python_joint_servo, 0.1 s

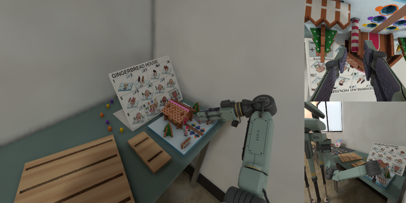R joints 76 60 -32 69 -88 102 118, 706 -390 86, 60 60 -53, -71 70 0, 29. Torso joints 613. Base. Camera 242 -20 539, 80 -19 -57, -23 -97 0
arm.servo_j([1.322, 1.051, -0.560, 1.209, -1.532, 1.788, 2.067])
arm.gripper.move(0.029)
torso.move(0.613)
base.move(0.000, 0.000, 0.000)

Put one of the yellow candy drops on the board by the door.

arm.servo_j([1.333, 1.133, -0.586, 1.235, -1.474, 1.789, 2.055])
